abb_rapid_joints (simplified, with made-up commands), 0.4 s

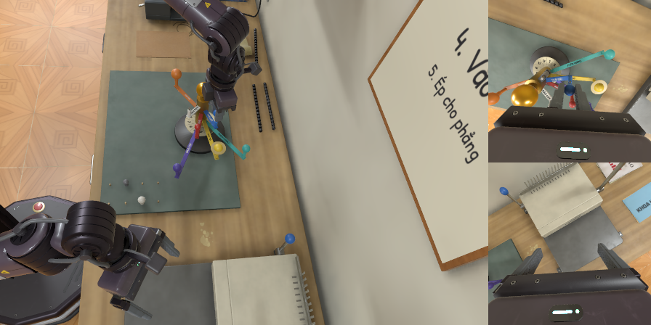R joints 20 7 -22 100 -1 -91 29, 597 -125 281, 47 -5 -88, -10 -99 1, 110. L joints 89 38 -113 58 -70 11 -35, 590 347 213, 0 0 -100, 54 -84 0, 20. Torso joints 902. Base. Camera 672 -252 984, 3 52 -85, 96 22 16
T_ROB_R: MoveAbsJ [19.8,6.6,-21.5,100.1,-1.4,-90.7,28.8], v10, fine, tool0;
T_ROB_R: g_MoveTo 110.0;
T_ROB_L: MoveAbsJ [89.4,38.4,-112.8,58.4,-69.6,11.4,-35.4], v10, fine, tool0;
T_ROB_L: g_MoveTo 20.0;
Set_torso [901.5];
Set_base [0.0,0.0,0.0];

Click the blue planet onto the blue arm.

T_ROB_L: MoveAbsJ [88.5,37.9,-112.9,57.4,-68.8,11.5,-35.6], v20, fine, tool0;
T_ROB_L: g_MoveTo 0.0;
Set_base [0.1,-0.1,0.0];
